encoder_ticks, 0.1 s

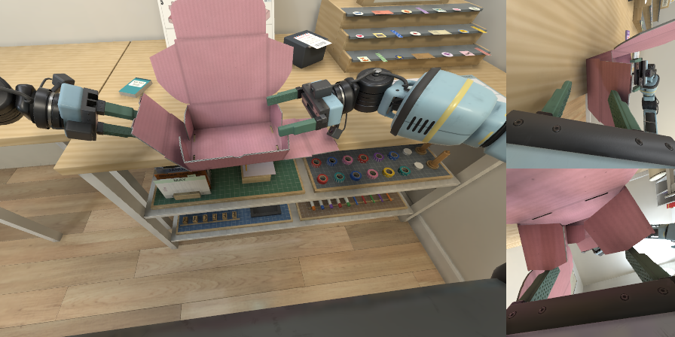R joints 114 47 -87 85 -15 54 -86, 577 -102 884, -6 98 -17, -100 -5 7, 107. L joints 108 59 -70 96 -54 54 -165, 586 202 873, 21 -83 -52, -22 -56 80, 60. Torso joints 269. Base. Camera 228 -8 1161, 59 -7 -80, -11 -99 0
3343,2579,1058,3016,1875,2666,1065,107,3275,2724,1251,3142,1429,2661,173,60,269,0,0,2048

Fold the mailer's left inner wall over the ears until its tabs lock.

3330,2582,1067,3020,1865,2660,1034,93,3275,2723,1251,3141,1429,2661,173,60,269,0,0,2048
